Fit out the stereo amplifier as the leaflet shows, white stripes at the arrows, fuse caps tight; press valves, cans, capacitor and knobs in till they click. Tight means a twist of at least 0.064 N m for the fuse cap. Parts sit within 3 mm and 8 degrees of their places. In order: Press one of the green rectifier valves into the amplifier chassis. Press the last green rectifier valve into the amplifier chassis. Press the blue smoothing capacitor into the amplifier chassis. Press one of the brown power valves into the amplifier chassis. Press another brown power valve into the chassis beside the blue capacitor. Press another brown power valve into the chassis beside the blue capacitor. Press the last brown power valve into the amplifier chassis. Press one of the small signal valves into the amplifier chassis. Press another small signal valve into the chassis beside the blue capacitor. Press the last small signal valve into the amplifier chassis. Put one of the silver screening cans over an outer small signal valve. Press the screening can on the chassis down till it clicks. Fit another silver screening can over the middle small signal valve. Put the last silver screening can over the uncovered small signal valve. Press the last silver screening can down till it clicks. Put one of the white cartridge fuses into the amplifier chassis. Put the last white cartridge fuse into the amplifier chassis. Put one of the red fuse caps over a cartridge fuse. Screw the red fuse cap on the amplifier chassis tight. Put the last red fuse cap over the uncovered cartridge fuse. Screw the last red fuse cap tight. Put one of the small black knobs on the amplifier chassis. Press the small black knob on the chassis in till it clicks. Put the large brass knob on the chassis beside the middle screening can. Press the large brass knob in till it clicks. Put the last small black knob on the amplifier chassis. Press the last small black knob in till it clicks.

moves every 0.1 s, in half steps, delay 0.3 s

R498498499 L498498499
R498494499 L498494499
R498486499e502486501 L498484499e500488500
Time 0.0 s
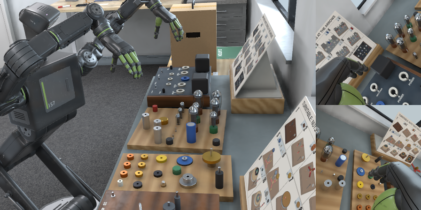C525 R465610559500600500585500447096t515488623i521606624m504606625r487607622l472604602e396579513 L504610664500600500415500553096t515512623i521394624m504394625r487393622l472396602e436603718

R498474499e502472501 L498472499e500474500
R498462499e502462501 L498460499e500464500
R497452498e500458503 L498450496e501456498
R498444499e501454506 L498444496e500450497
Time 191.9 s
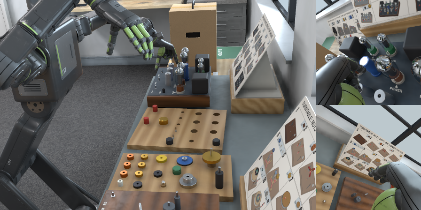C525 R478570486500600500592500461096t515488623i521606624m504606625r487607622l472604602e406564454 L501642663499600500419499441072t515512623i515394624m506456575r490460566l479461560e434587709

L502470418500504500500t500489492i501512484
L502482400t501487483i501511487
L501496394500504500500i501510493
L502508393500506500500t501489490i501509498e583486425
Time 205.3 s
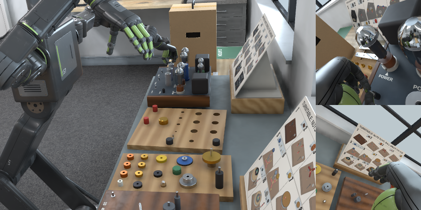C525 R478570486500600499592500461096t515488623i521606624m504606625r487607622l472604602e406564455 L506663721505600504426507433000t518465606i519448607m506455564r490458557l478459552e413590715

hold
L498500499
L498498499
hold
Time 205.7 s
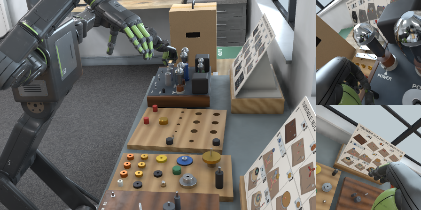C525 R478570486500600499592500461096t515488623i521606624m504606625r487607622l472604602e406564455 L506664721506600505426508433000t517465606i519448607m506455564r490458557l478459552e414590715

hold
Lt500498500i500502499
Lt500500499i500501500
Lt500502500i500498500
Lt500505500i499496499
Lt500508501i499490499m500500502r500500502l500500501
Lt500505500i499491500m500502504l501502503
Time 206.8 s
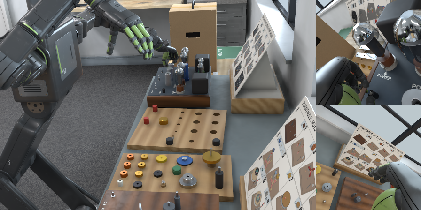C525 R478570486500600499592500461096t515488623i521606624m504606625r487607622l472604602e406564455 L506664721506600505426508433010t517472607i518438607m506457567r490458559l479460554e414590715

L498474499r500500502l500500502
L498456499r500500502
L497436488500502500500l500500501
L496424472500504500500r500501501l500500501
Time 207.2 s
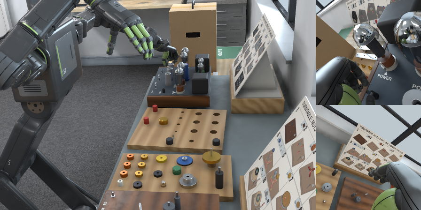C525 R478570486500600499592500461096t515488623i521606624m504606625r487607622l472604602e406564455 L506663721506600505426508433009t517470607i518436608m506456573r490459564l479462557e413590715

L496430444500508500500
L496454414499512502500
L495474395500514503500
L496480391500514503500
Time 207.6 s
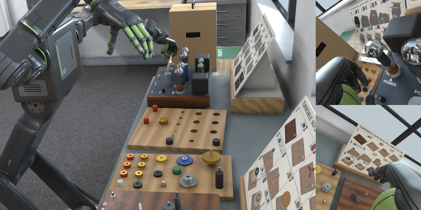C525 R478570486500600499592500461096t515488623i521606624m504606625r487607622l472604602e406564455 L506651719506600505425508434008t517470607i518436608m506456574r490459566l479461559e410589715

L496480391499514502500
L496482391499514502500
L495482392499514502500
L495480392499514502500
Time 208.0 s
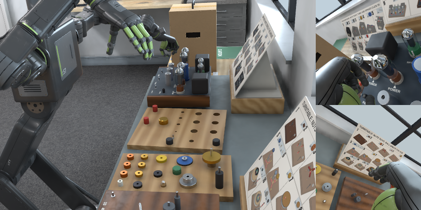C525 R478570486500600499592500461096t515488623i521606624m504606625r487607622l472604602e406564455 L506644698505600504419507442008t517470607i518436608m506456574r490460566l479461559e414589715

L495480392499514502500
L496480391499514502500e575496475
L496480391499514502500e580492468
L496480391499514502500e582494460
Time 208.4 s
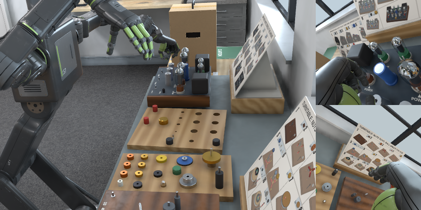C525 R478570486500600499592500461096t515488623i521606624m504606625r487607622l472604602e406564455 L505640671505600503413505451008t517470607i518436608m506456574r490460566l479461559e428591711

L495490392499514502500e582498452
L496502394499514502500e582500447
L495518395499514502500e579506437
L496532398499514502500e573516435
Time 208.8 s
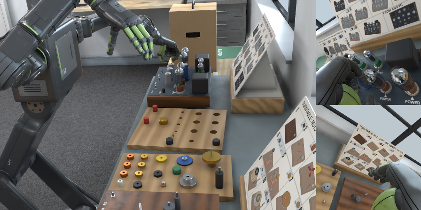C525 R478571486500600500592500461096t515488623i521606624m504606625r487607622l472604602e406564455 L505636647504600502408504461008t517470607i518436608m506456574r490460566l479461559e446589703

L496540401499514502500e568520429
L496544401499512502500e564520423
L496544401499512502500
L496542401499514502500
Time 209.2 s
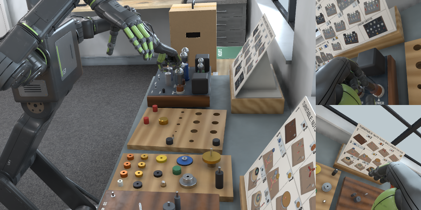C525 R478570486500600500592500461096t515488623i521606624m504606625r487607622l472604602e406564455 L505640627503600501405503469008t517470607i518436608m506456574r490460566l479461559e459591693

L496542401497514500500
L496542401497514500500
L496542401500512500500e533526409
L496542404500512500500e526522411
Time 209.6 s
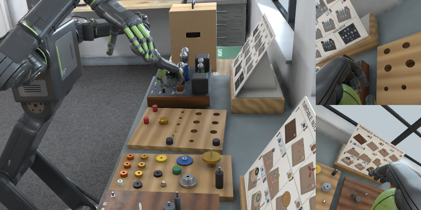C525 R478570485500600500592500461096t515488623i521606624m504606625r487607622l472604602e406564455 L505650605501600501402502479008t517470607i518436608m506456574r490460566l479461559e471596675

L498542402497514500500e517524412
L498542402497514500500
L496538411497512500500
L494532422499510502500
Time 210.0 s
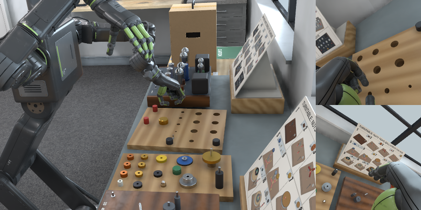C525 R478571485500600500592500461096t515488623i521606624m504606625r487607622l472604602e406564455 L504660583501600501401501488008t517470607i518436608m506456574r490460566l479461559e479602656

L497524442500508500500
L499516459498506499500
L499510479e499502479
L498502493
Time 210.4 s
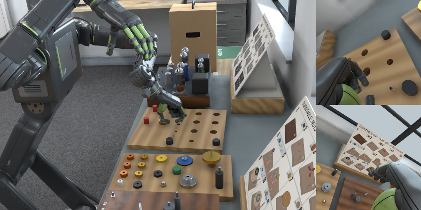C525 R478571485500600500592500461096t515488623i521606624m504606625r487607622l472604602e406564455 L504670561499600500400499498008t517470607i518436608m506456574r490460566l479461559e480609636

hold
hold
hold
hold
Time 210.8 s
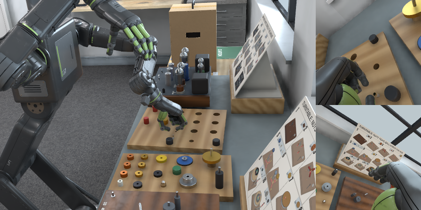C525 R478570485500600500592500461096t515488623i521606624m504606625r487607622l472604602e406564455 L504672556500600500400500500008t517470607i518436608m506456574r490460566l479461559e479610633

hold
L501500506
L499500507
hold
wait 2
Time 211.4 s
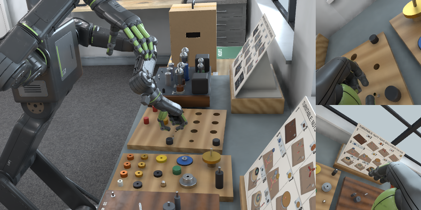C525 R478570485500600500592500461096t515488623i521606624m504606625r487607622l472604602e406564455 L504672557500600500400500500008t517470607i518436608m506456574r490460566l479461559e479610633

L499506502
L499516502
L499526502
L499532502500502500500
L497526500
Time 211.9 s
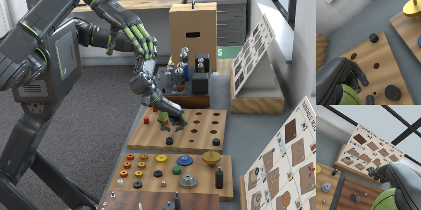C525 R478570485500600500592500461096t515488623i521606624m504606625r487607622l472604602e406564455 L504673557500600500400500500008t517470607i518436608m506456574r490460566l479461559e479610633

L499514502500500500500
L499506502
hold
L498498503
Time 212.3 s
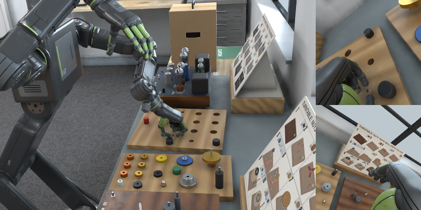C525 R478570485500600500592500461096t515488623i521606624m504606625r487607622l472604602e406564455 L504679557500600500400500500008t517470607i518436608m506456574r490460566l479461559e478614633

hold
Lt500495500i501505500
hold
Li500505500
Li500505500
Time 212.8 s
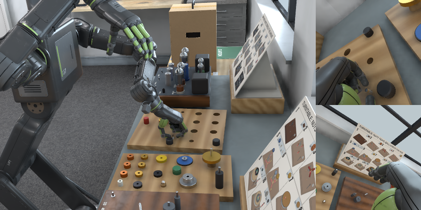C525 R478570485500600500592500461096t515488623i521606624m504606625r487607622l472604602e406564455 L504680557500600500400500500008t517470607i518437608m506456574r490460566l479461559e478614633

Lt500499500i500505500
Lt500498500i501505500
Lt500497500i501505500
Lt500501499i500501499
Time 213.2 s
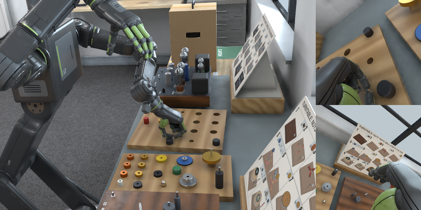C525 R478570485500600500592500461096t515488623i521606624m504606625r487607622l472604602e406564455 L504680557500600500400500500000t517465607i518443608m507456574r490460566l479461559e478614633

Lt500498497i500503497m500500498r500500498l500499499
Lt501497497m500500497r500500497l501500497
Lt501496498i501503498m500500497l501500497
L499492502m500500497r500500497l501500497
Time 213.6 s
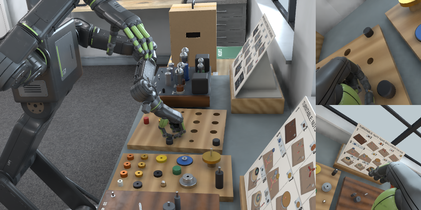C525 R478570485500600500592500461096t515488623i521606624m504606625r487607622l472604602e406564455 L504680557500600500400500500000t517465607i519446608m507456574r490460566l479461559e478614633

L499482502m500500497r500500497
L498464503m500500497l500500498
L496446505m500500497r500500497l500499498e509470505
L498424509500498500500e512456507
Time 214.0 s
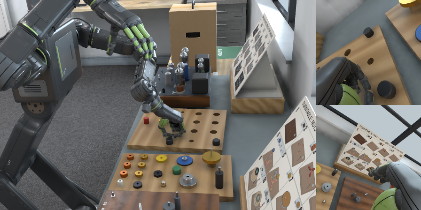C525 R478570485500600500592500461096t515488623i521606624m504606625r487607622l472604602e406564455 L504678557500600500400500500000t518464606i519446607m507456569r491460561l479461555e478613633

L498414522499494502500m500500497r499499498l500499499e511456519
L495430552496484505500e507466543
L493456581491474508500l500499499
L491470597490468510500
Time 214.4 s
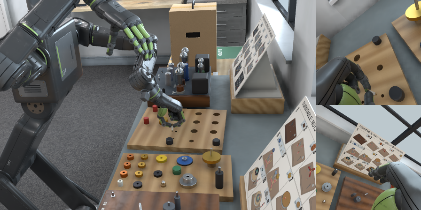C525 R478571485500600500592500461096t515488623i521606624m504606625r487607622l472604602e406564455 L504666558500600500400500499000t518464606i519446607m507456567r491460559l479460553e480608634

L490474601490468510500r500499499
L490476598491468508500e483494581
L490478598493468509500e479490580
L491478597491468511500e472494582
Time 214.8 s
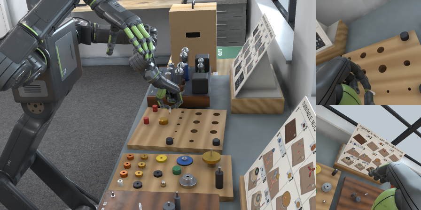C525 R478570486500600500592500461096t515488623i521606624m504606625r487607622l472604602e406564455 L502656575495600493402493480000t518464606i519446607m507456565r490459558l478459552e480604648

L490478601491466511500e465490587
L490478601490468510500
L488476600490468510500
L490476598491468511500
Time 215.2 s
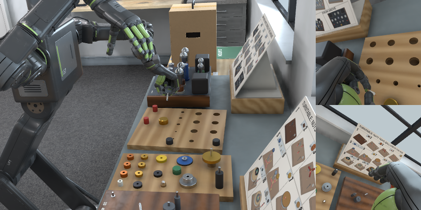C525 R478570485500600500592500461096t515488623i521606624m504606625r487607622l472604602e406564455 L500652595491598484411485458000t518464606i519446607m507456565r490459558l478459552e475602666

L490478598493468509500
L490482598491468508500
L488490597490468510500
L490518591491470511500
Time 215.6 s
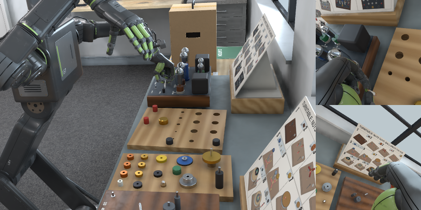C525 R478570486500600500592500461096t515488623i521606624m504606625r487607622l472604602e406564455 L498647616489596474425475439000t518464606i519446607m507456565r490459558l478459552e465600685

L492546579493474509500
L492556562495480506500
L494548546495484504500
L494534531496490502500
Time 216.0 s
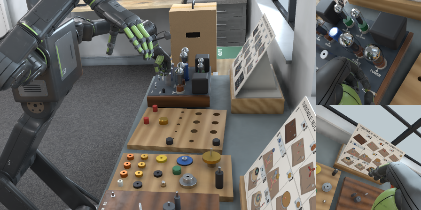C525 R478570486500600500592500461096t515488623i521606624m504606625r487607622l472604602e406564455 L495650638490593464445464425000t518464606i519446607m507456565r490459558l478459552e447599702

L495520519499494502500
hold
L499500502
hold
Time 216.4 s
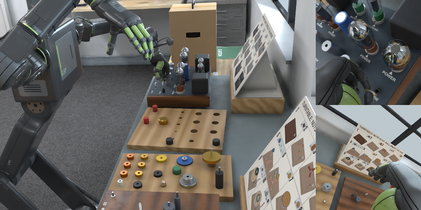C525 R478570486500600500592500461096t515488623i521606624m504606625r487607622l472604602e406564455 L494658645491591461452461421000t518464606i519446607m507456565r490459558l478459552e440599705

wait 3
L498498499
hold
L498498499
hold
hold
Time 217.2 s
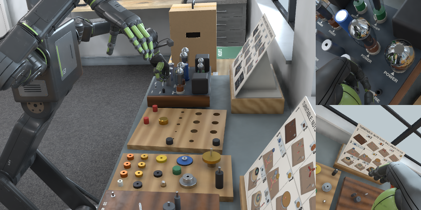C525 R478570486500600500592500461096t515488623i521606624m504606625r487607622l472604602e406564455 L495658646491592461452461421000t518464606i519446607m507456565r490459558l478459552e441600705

L500504497e503498500
L502508494e508498496
L502506494
hold
hold
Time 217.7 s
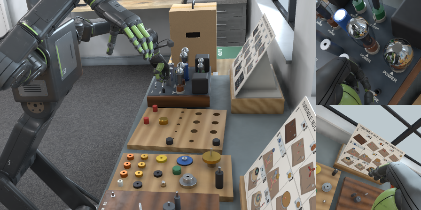C525 R478570486500600500592500461096t515488623i521606624m504606625r487607622l472604602e406564455 L495659645491592461452461421000t518464606i519446607m507456565r490459558l478459552e441599705

hold
L499498502498498499500
L499500502
hold
L498502503
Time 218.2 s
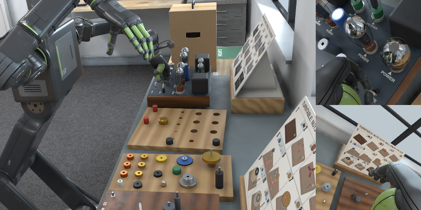C525 R478570486500600500592500461096t515488623i521606624m504606625r487607622l472604602e406564455 L495660644491592461453461421000t518464606i519446607m507456565r490459558l478459552e442599705

L498502503
L498502503
L499502504
L499502504
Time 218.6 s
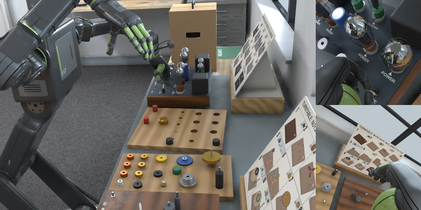C525 R478570486500600500592500461096t515488623i521606624m504606625r487607622l472604602e406564455 L495661645492591460453461421000t518464606i519446607m507456565r490459558l478459552e441600705

L500500503504500498500
L499500502510500497500
L497498498516500495500
L498498493526500492500t501497500i500504499m500499500r500499500
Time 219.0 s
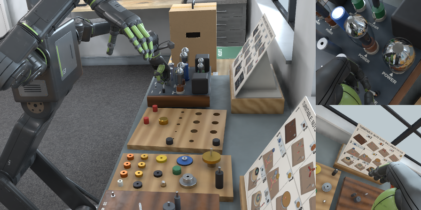C525 R478570486500600500592500461096t515488623i521606624m504606625r487607622l472604602e406564455 L495661646492592461453462421000t518464606i519446607m507456565r490459558l478459552e441600705

L497498490532500492500
L497498490533500490500
L496500492533500490500
L495502491533500490500
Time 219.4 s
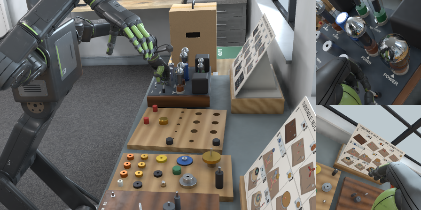C525 R478570486500600500592500461096t515488623i521606624m504606625r487607622l472604602e406564455 L495662645495597475451476416000t518464606i519447608m507456565r490458558l478459552e445601702

L496504492529500492500e541510461
L496506495519500495500e529500472
L497506498511500496500
L497506500e509496492
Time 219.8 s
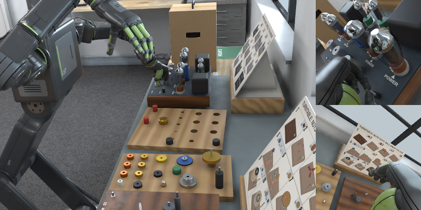C525 R478570486500600500592500461096t515488623i521606624m504606625r487607622l472604602e406564455 L495662644502600502450503413000t518464607i519447608m507455565r490458558l478459552e457605692

L499508502e505492496
L499506502
hold
hold
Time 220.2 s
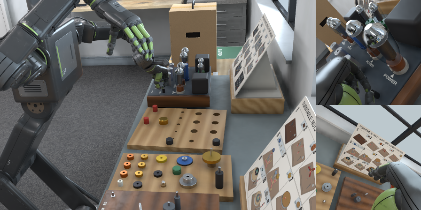C525 R478570486500600500592500461096t515488623i521606624m504606625r487607622l472604602e406564455 L495664644504600507450508414000t518464607i519447608m507455565r490458558l478459552e459605690

hold
Lt500499499i500502499
Lt500499500i500501500
Lt500502500i500498500
Lt500505501i499496500
Lt500508501i499490499m500500502r500500502l500500502
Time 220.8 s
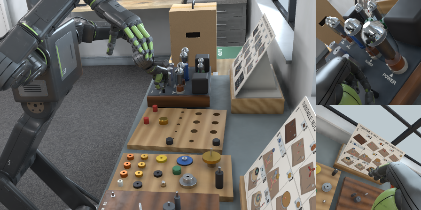C525 R478570486500600500592500461096t515488623i521606624m504606625r487607622l472604602e406564455 L495665644504600507450508414000t518464607i519447608m507455565r490458558l478459552e459605690

Lt500505500m500502504r500500503l500500503
Lt500500499i500495500m500500506r500500504l500502505
Lm500500506r500500503
Li500501500m500500505l500500502
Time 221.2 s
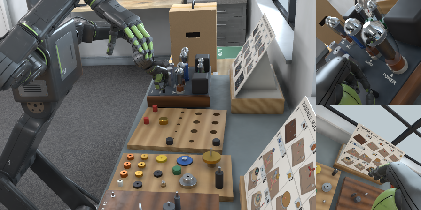C525 R478570486500600500592500461096t515488623i521606624m504606625r487607622l472604602e406564455 L495665644504600507450508414008t518470608i518440608m507455566r490458559l478459553e459605690

L497494500r500500502l500500502
L497482500r500500502
L500468500l501501502e507474498
L498456499m499500501r500501501e510454500
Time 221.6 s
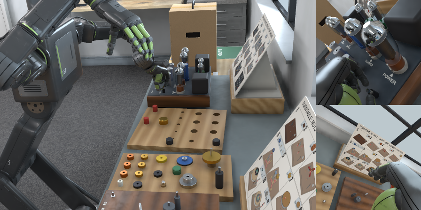C525 R478570486500600500592500461096t515488623i521606624m504606625r487607622l472604602e406564455 L495665644504600507450508414007t518469606i518437608m507456573r490458562l478460557e459604690

L495446496500502500500r500501501e509446502
L495448494499504502500m500500501e508448496
L495458491499504502500r500501501e508454496
L495474494e506470495
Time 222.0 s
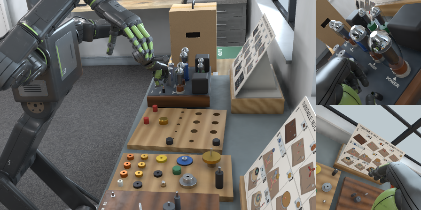C525 R478570486500600500592500461096t515488623i521606624m504606625r487607622l472604602e406564455 L495657644504600507450508414007t518469606i518437608m506457574r490459565l479461560e461596690

L497488498
hold
hold
hold
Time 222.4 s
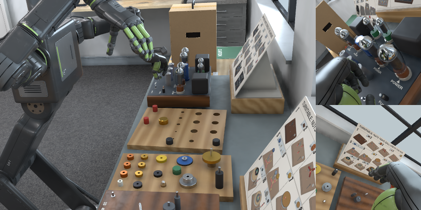C525 R478570486500600500592500461096t515488623i521606624m504606625r487607622l472604602e406565455 L494650642504600506448507415007t518469606i518437608m506457574r490460566l479461560e461590690

hold
hold
L498498503
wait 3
Lt500501501i500499502
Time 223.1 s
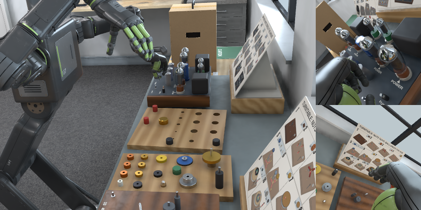C525 R478570486500600500592500461096t515488623i521606624m504606625r487607622l472604602e406564455 L494650642504600506448507415007t518469606i518437608m506457574r490460566l479461560e461590690

Lt500507509i498490511
Lt501522517i497474517
Lt498535515i497466513
Lt500534507i500473504
Lt498522500i501483498
Lt498510498
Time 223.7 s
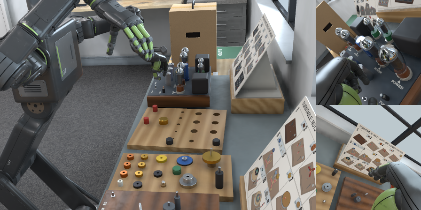C525 R478570486500600500592500461096t515488623i521606624m504606625r487607622l472604602e406564455 L494650642504600506448507415022t518477616i516425620m506457574r490460566l479461560e461590690

Lt498503499
hold
L497500498500502500500t499487502i499515502
L494504488500506500500t500483502i500518502
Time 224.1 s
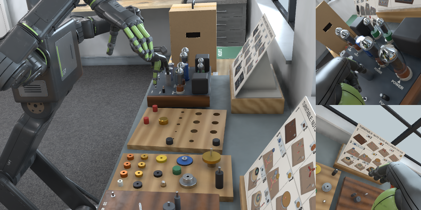C525 R478570486500600500592500461096t515488623i521606624m504606625r487607622l472604602e406564455 L494650642504600506448507415071t516511623i515395624m506457575r490460566l479461560e461590690

Re498500499 L490510477499510502500t500485501i500516501e514490485
L484518462498516503500t500490500i500511500e522480472
L480526447498522503500t500489500i500512500e531482460
L476540436496526505500t500487500i500512500e534504453
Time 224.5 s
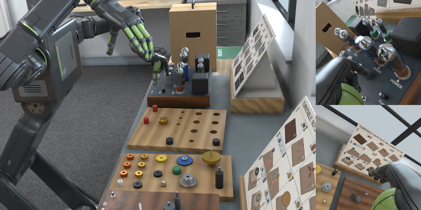C525 R478570486500600500592500461096t515488623i521606624m504606625r487607622l472604602e406564455 L494651640504600506446507416051t515499625i515410626m506457575r490460566l479461560e463589688

L476548433495526504500t500489500i500511500e534520453
L477550442495524504500t500491500i500505500e526526460
L481542455495518504500t500500499i500503500
L488530470496512502500t500501500
